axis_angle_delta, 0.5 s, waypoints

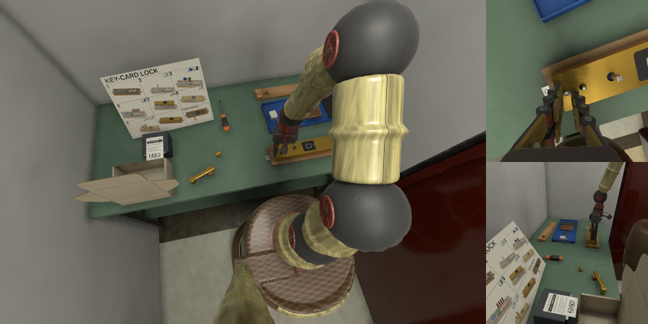R 418 -51 75, 0 0 -100, -28 -96 -1, 14. Base. Camera 34 181 939, 38 -7 -92, -17 -99 0

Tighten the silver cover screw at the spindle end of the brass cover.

position: 0.1 -0.5 -0.1; rotation: 0.00 0.00 1.00 45.2
base: 0.0 0.0 0.0
